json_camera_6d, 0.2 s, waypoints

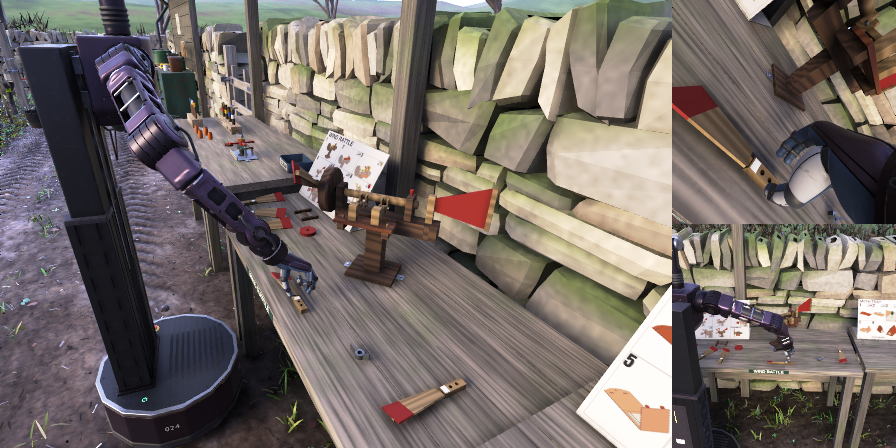R -93 168 941, 7 96 27, 89 -19 42, 33, tips 13 16 104, 20 62 105, 5 62 105, -8 34 55, -18 33 50. Base. Camera 617, 3 -90 -44
{"arm": {"position": [-0.093, 0.168, 0.941], "rotation": [-0.457, -0.209, 0.865, 0.887, -0.187, 0.423], "gripper": 0.033, "thumb": [0.013, 0.016, 0.104], "index": [0.020, 0.062, 0.105], "middle": [0.005, 0.062, 0.105], "ring": [-0.008, 0.034, 0.055], "little": [-0.018, 0.033, 0.050]}, "base": [0.000, 0.000, 0.000]}

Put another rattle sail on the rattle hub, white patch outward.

{"arm": {"position": [-0.090, 0.199, 0.953], "rotation": [-0.457, -0.204, 0.866, 0.886, -0.190, 0.423], "gripper": 0.032, "thumb": [0.013, 0.017, 0.104], "index": [0.021, 0.062, 0.105], "middle": [0.004, 0.062, 0.105], "ring": [-0.009, 0.035, 0.054], "little": [-0.017, 0.033, 0.049]}, "base": [0.000, 0.000, 0.000]}
